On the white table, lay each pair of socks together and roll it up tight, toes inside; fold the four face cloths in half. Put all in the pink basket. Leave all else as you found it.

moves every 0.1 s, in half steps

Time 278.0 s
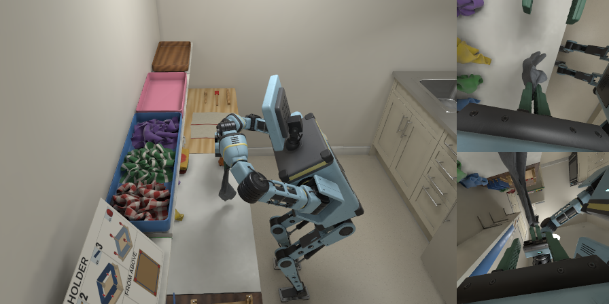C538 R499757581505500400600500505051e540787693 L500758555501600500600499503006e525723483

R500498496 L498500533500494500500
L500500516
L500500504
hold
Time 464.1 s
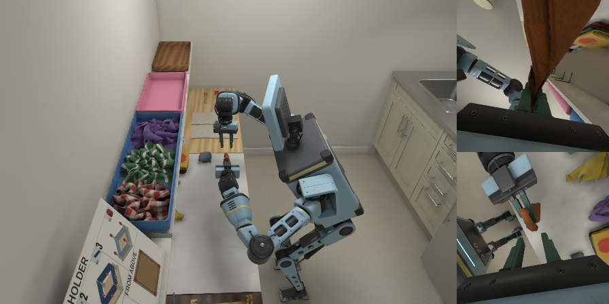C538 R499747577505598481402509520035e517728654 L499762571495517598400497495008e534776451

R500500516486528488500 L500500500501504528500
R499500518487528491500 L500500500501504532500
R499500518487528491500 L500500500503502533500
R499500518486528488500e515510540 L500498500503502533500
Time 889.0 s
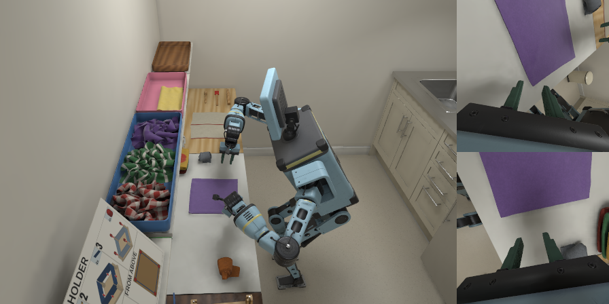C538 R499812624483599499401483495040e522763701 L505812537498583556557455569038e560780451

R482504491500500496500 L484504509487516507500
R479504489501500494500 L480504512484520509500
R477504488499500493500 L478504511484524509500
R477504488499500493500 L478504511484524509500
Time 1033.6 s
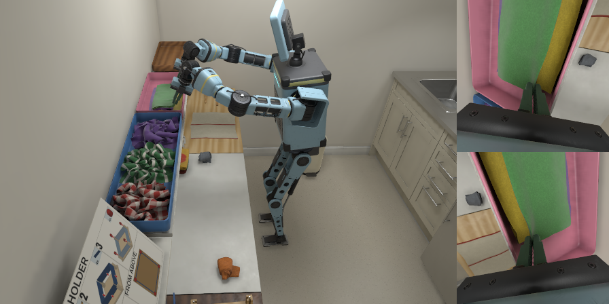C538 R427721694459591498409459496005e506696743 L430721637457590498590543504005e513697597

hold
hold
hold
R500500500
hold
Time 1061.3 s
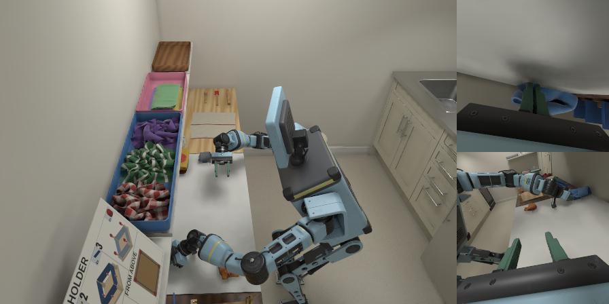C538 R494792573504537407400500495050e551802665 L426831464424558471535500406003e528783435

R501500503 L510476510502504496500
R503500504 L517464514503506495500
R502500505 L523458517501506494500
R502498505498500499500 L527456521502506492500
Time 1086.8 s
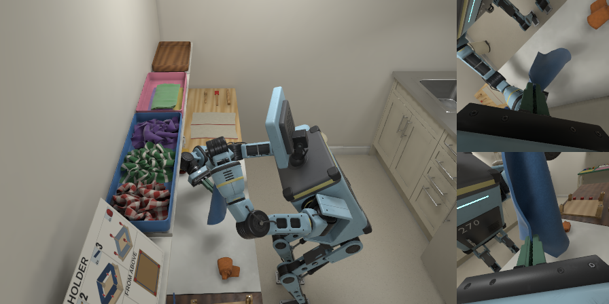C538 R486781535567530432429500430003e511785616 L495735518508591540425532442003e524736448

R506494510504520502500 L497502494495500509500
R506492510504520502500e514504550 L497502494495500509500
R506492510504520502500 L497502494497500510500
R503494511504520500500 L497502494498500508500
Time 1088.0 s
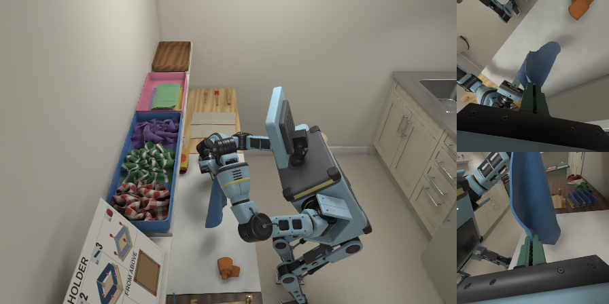C538 R489777541529538412405500469003e521787643 L493737514490594532421512440003e526735444

R500490509510518498500e508474527 L498508492495500509500
R499490506512518499500 L496508491495500509500
R499488506512518499500 L496508491495500509500
R499488506512516499500 L495508493495500509500e509492487
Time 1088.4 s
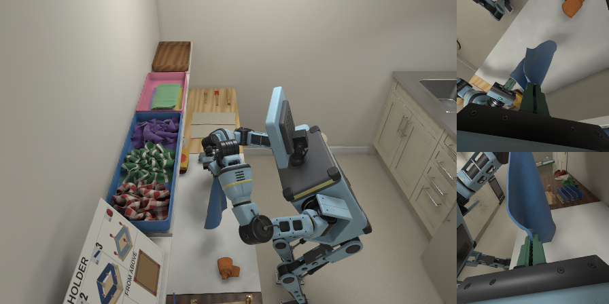C538 R489775543517545412402503482003e523781649 L492739512483594529421505439003e526736442

R499490506512516499500 L495506493495498509500e511486488
R498488508512518499500 L496506491496498507500e512488486
R498488508512518499500 L496508491496500507500e508494489
R499488506512516499500 L496506491495500509500e508496489
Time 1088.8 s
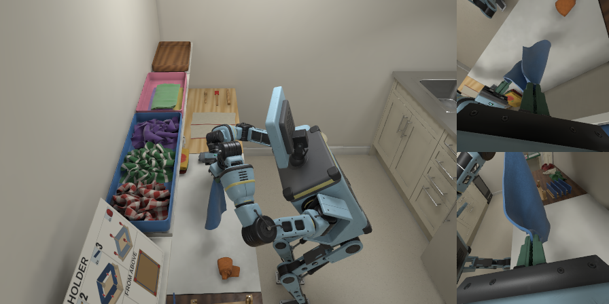C538 R489772545506552415400504495003e523775652 L491740510478594525421498439003e529734439

R499488506511516501500 L495506493495500509500
R499488506511518501500 L497506494495500509500
R498488508512518499500 L498508492495500509500
R500488509512518499500 L496508491495500509500
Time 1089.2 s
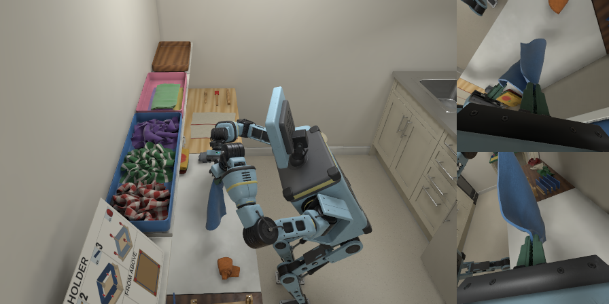C538 R488770546495559419400503509003e524770653 L490742509471593522422490439003e530734437

R498490508510516498500 L495506493496500507500
R500494504507510499500
hold
L500500500
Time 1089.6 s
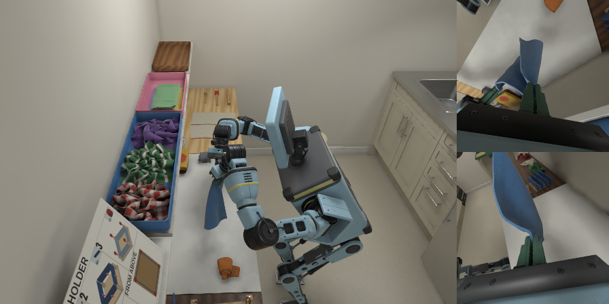C538 R488768547489563423401503517003e524766654 L489743508469593520422487439003e530734436

hold
hold
hold
hold
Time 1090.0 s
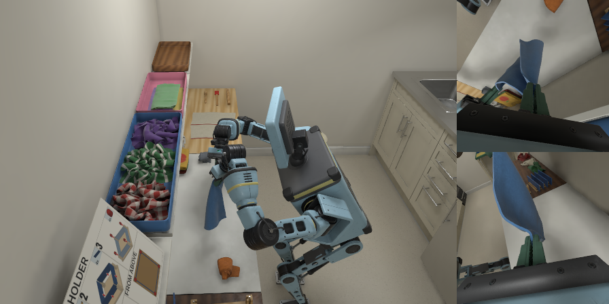C538 R488768547489563423401503517003e524766654 L489743508469593520422487439003e530734436

R498494504504506500500 L497504496498500504500
R499490506509514500500 L497506494496500507500
R501488507512518499500 L496508491495500509500
R501488507512518499500 L496508491495500509500
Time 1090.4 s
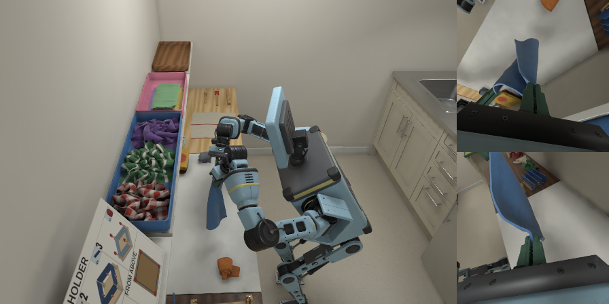C538 R488766548483567428403502525003e524763654 L489744507465592518423482439003e531734435

R499490506512514502500 L495510493494500506500
R497492505513510505500 L495510493494500506500
R495492504515506506500 L497510494494500506500
R494492503518500509500 L498508492497500505500
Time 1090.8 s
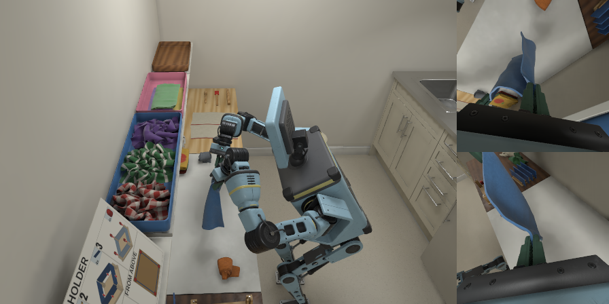C538 R488764549475573437406496533003e522757652 L488746505460591515424476440003e531735434

R494492503517498511500 L496510491497502505500
R495494502517498511500 L495510493494502506500
R495494502517498511500 L495510493494500506500
R495494502518498512500e494474486 L497508494496500507500
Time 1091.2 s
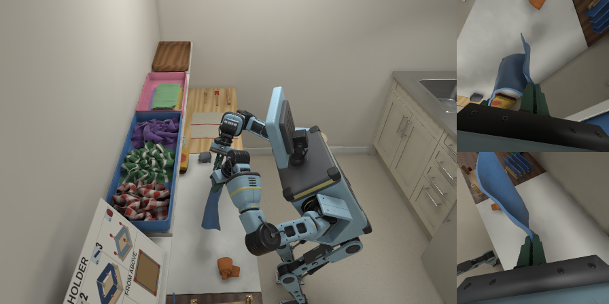C538 R486763550470578445406485530003e521753648 L487748504457590512424472441003e532736432

R494492503518498512500 L497510494496500507500
R495492502517498511500 L497510494494500506500
R493494501517498511500 L495510493495500504500
R492494502517498511500 L495508493497502505500
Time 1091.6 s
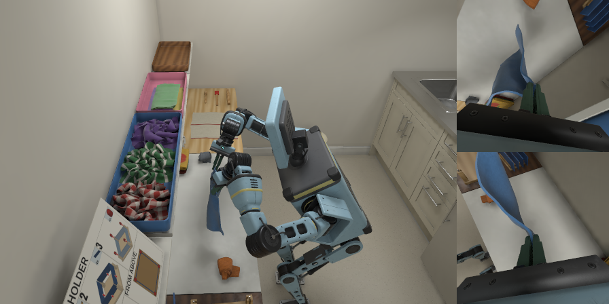C538 R485761550463582456408472526003e520747645 L486750502453588509426466442003e532737431

R495494502517498511500 L495508493496502507500
R495492502518498512500 L497510494496500507500
R495492502518498512500 L497510494494500506500
R493492501517498511500 L496508491494500506500
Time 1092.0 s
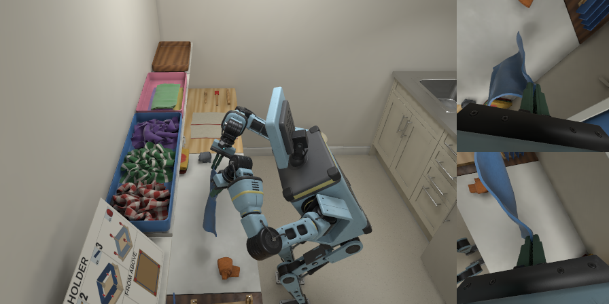C538 R483760551456583466410461520003e519743641 L485752500449586507427461444003e533739430

R495492502517498511500 L496508491496500507500
R495490502517498511500e500474487 L495510493497502505500
R495492502517498511500 L497510494495502504500
R492492502517498511500 L497510494494500506500
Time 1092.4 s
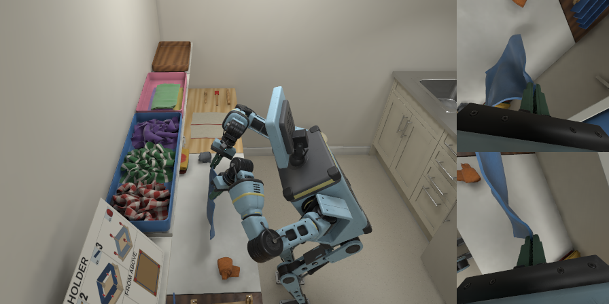C538 R482758551449583476414451513003e518738638 L484754499445584505428456446003e534739428

R492494502517498511500 L495510493496500507500
R495492502517500511500 L497508494496500507500
R496492500513500509500 L497506494
R497494501510498507500 L497504496496500503500
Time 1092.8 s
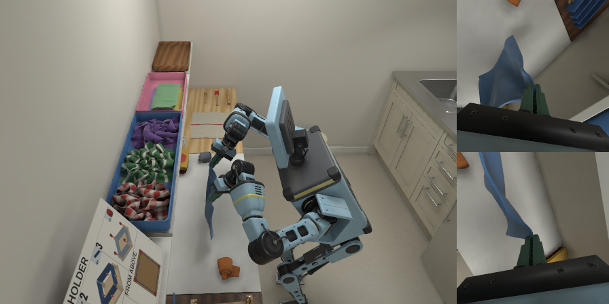C538 R481756551443581485418443506003e518734634 L483756497442581502431451447003e534740427

hold
hold
hold
hold
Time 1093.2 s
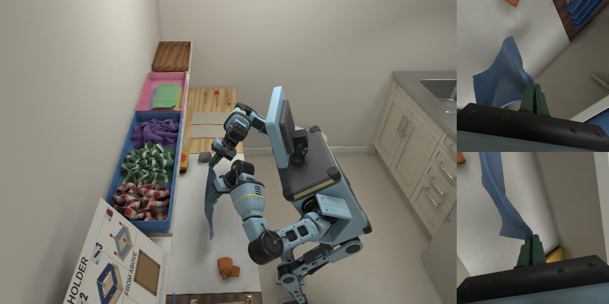C538 R481756552442580486419442505003e518734634 L483756497441581501431450448003e534740427

hold
hold
hold
hold
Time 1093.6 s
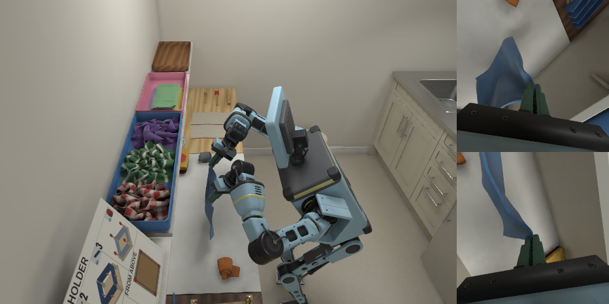C538 R481756552442580486419442505003e518734634 L483756497441581501431450448003e534740427

hold
hold
hold
hold
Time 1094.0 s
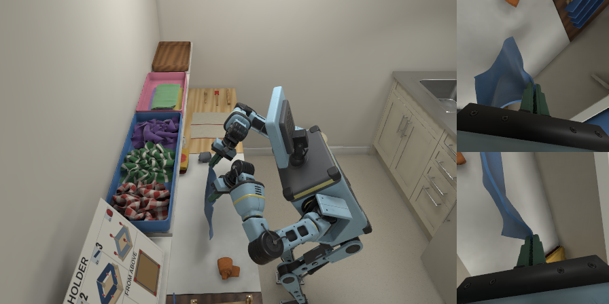C538 R481756552442580486419442505003e518734634 L483756497441581501431450448003e534740427

hold
hold
hold
hold
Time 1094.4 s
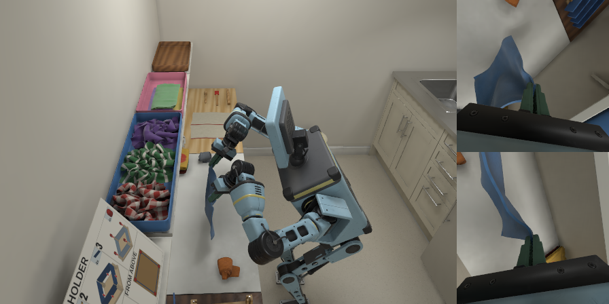C538 R481756552442580486419442505003e518734634 L483756497441581501431450448003e534740427

hold
hold
hold
hold
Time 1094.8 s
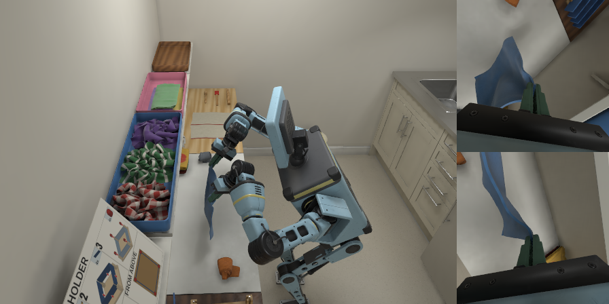C538 R481756552442580486419442505003e518734634 L483756497441581501431450448003e534740427

hold
hold
hold
hold
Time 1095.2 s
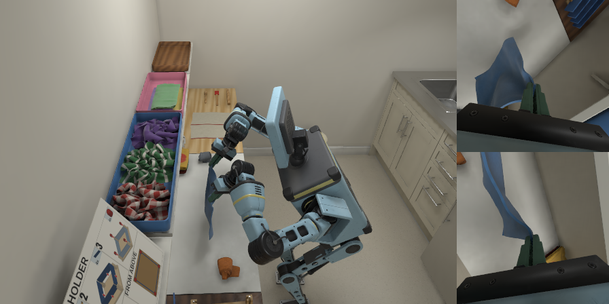C538 R481756552442580486419442505003e518734634 L483756497441581501431450448003e534740427

hold
hold
hold
hold
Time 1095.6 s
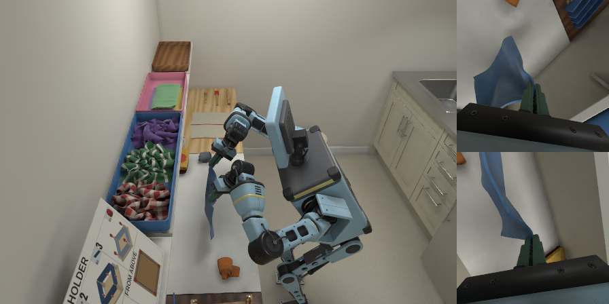C538 R481756552442580486419442505003e518734634 L483756497441581501431450448003e534740427

R493504501503500504500 L494504499500500504500
R484508500502500508500 L485508499499500506500
R477512501503500511500 L477514497497498510500
R471514503504502514500 L471514496498498512500
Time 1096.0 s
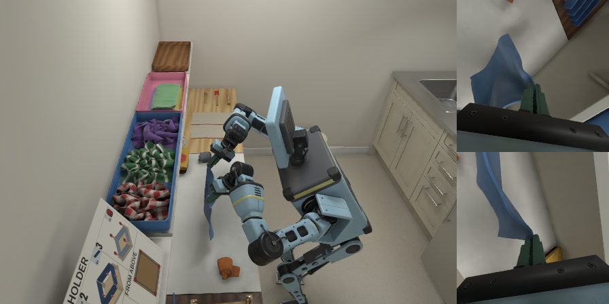C538 R478757552438577487422438504003e518735634 L480758497438578500433447448003e534742427

R470516502505502516500 L471514496497498514500e502504496
R469516499505502516500 L471516496497498514500
R470516502505502516500 L470514497497498514500
R469514504505500516500 L470516497498496512500
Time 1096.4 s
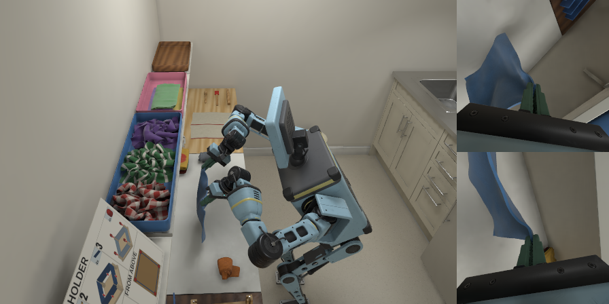C538 R471761552429570491430429502003e517737633 L473761496430571497440439448003e534744426

R469516504506500514500e498504499 L470514497497496514500
R470514502506502514500 L471514496497498514500
R470514500503502515500 L471514496498498512500
R469516499501500514500 L471514496501498512500
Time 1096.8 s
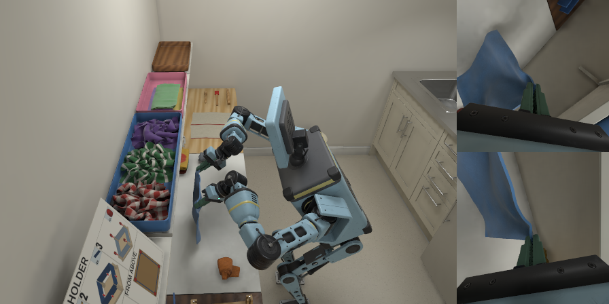C538 R464764552422562494438422500003e516739633 L467764495424564494448433448003e533746427

R469514499501500512500 L470514500501500512500
R470514500501502512500 L470516500501500512500
R471514498501500512500 L471514498501500512500
R473516499501500512500 L474516497501500512500
